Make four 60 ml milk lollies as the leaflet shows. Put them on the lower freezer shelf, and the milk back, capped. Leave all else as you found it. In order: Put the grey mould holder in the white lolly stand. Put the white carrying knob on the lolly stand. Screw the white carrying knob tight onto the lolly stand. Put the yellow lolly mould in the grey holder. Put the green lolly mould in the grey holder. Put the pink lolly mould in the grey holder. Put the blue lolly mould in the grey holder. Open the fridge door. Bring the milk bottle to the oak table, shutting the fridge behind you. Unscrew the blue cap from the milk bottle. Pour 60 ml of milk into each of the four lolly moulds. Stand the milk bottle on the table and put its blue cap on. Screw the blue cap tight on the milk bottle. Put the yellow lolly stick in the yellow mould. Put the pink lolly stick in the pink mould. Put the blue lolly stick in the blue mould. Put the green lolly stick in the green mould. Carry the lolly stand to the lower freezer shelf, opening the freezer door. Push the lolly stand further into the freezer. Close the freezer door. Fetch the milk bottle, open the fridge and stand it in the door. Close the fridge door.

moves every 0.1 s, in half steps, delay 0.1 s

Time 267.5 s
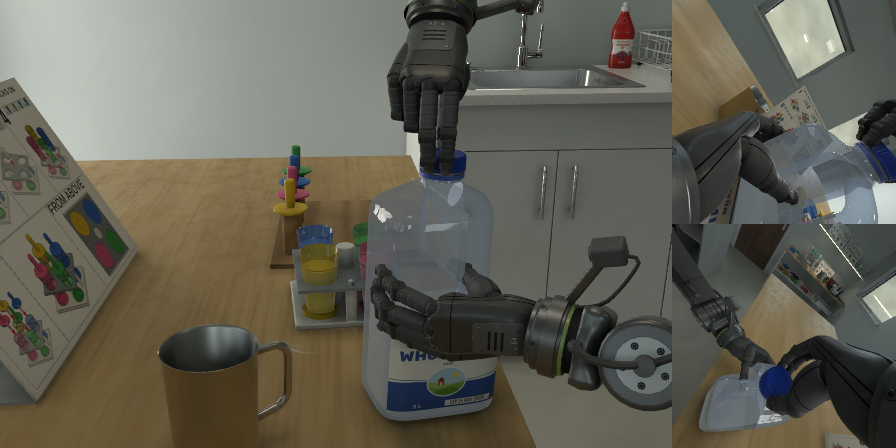C519 R521542411500600501469501405034t511516604i520563605m505562605r492536547l482535543e531461498 L516566403460481590592484537061t500497604i520424605m506422605r492418602l477414586e620545351

R502498500500550500500
R502498500500550502500
R500498500500550502500
R500498500500550500500t510527492i498486497m499488496
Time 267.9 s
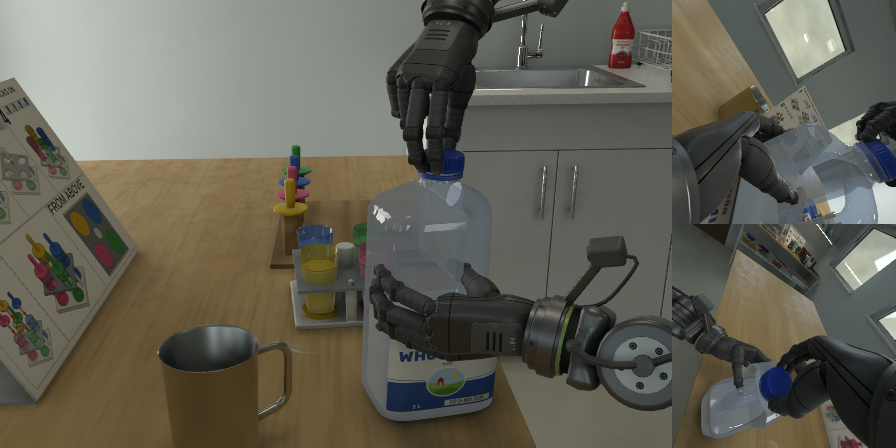C519 R521542411500600500443500418033t508516604i520562605m506562605r492536547l482535543e530468500 L515566403461481590592484537061t500497604i520424605m506422605r492418602l477414586e619545351

R500500502500550500500i498487497
R502498502500544500500t513527492
R502498502500534502500e495506478 Lt496465495i499522497m500514498r500505501
R502498500500524502500
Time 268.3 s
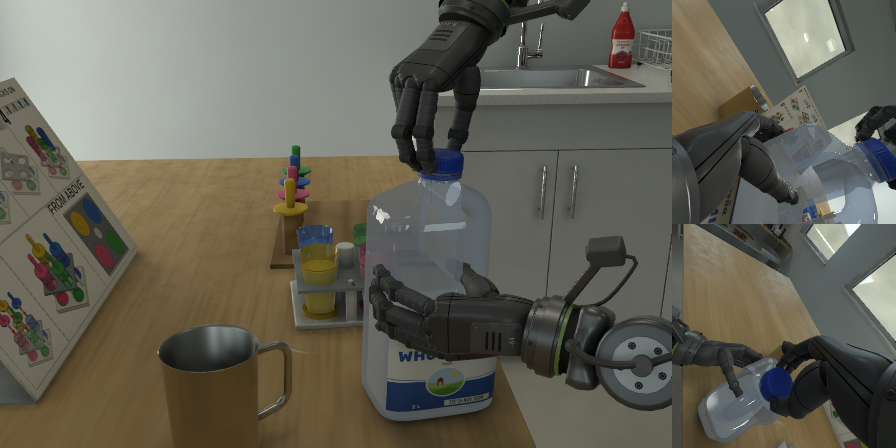C519 R520542411500600500420500439033t506516604i521561605m506562605r492536547l482535543e530473496 L515566403461481590592484537061t500497604i520424605m506422605r492418602l477414586e619545351

R502498500500520500500t515526492i497488497e496492482
R502498502500494500500e499500506 L502494502501500496500
Rt517526492
hold
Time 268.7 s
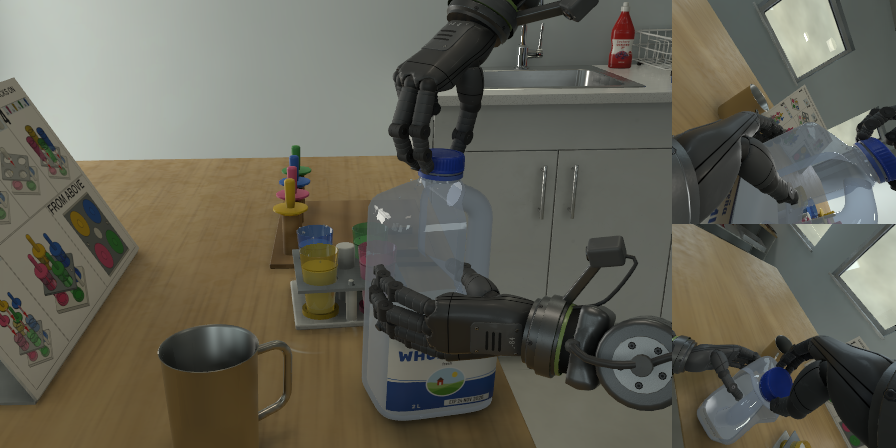C519 R521542411499600500418499443033t507516604i521561605m506562605r492536547l482535543e530473496 L515565403461482590592482536061t498496604i520425605m506422605r492418602l477414586e619544350

hold
Rt515527492m498490497
L502494500501500496500t500465496i499521498r499504501
Rt515528491i497487497
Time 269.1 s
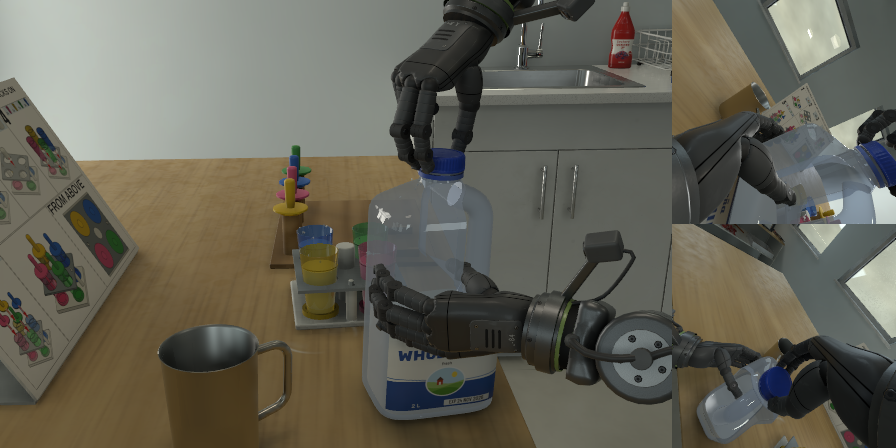C519 R521542411499600500420499440033t509515604i521561605m506561605r492536547l482535543e530473496 L515565403461482590591481535061t497496604i520425605m506422605r492418602l477413586e619544349

Lt502465497
L504496501
L504494501501500496500t505466498l500502501
hold
